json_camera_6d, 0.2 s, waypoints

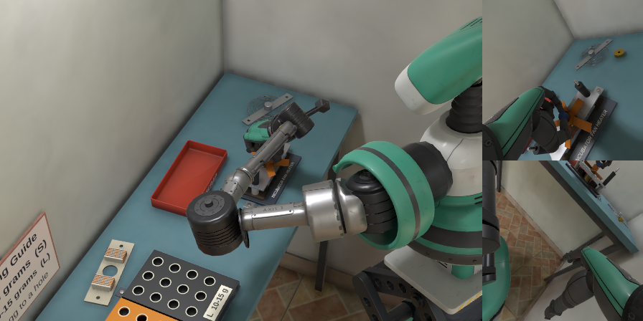R 465 98 1945, 0 71 70, -99 -12 12, 96, tips 15 -12 123, 21 106 124, 4 106 125, -12 107 122, -28 104 102. L 61 -10 1801, -1 72 70, 64 54 -55, 4, tips 18 -33 107, 19 -60 109, 6 -45 63, -10 -42 56, -22 -41 51. Base. Camera 2123, 0 -71 -70
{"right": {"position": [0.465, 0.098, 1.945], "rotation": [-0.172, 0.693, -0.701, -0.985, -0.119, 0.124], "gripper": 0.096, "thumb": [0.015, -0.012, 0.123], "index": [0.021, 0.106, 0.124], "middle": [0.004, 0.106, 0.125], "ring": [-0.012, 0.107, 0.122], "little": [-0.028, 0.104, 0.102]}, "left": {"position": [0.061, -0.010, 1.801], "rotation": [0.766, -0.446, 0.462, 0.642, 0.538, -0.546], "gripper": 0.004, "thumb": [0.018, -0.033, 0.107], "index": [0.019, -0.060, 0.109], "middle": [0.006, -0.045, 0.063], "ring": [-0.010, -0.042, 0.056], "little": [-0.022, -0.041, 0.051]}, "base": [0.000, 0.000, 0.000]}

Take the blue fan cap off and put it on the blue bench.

{"right": {"position": [0.467, 0.099, 1.944], "rotation": [-0.183, 0.693, -0.697, -0.983, -0.129, 0.130], "gripper": 0.096, "thumb": [0.015, -0.012, 0.123], "index": [0.021, 0.106, 0.124], "middle": [0.004, 0.106, 0.125], "ring": [-0.013, 0.107, 0.122], "little": [-0.028, 0.104, 0.102]}, "left": {"position": [0.061, -0.018, 1.792], "rotation": [0.771, -0.443, 0.457, 0.637, 0.538, -0.553], "gripper": 0.000, "thumb": [0.020, -0.051, 0.096], "index": [0.022, -0.041, 0.095], "middle": [0.006, -0.045, 0.063], "ring": [-0.010, -0.044, 0.055], "little": [-0.021, -0.040, 0.052]}, "base": [0.000, 0.000, 0.000]}
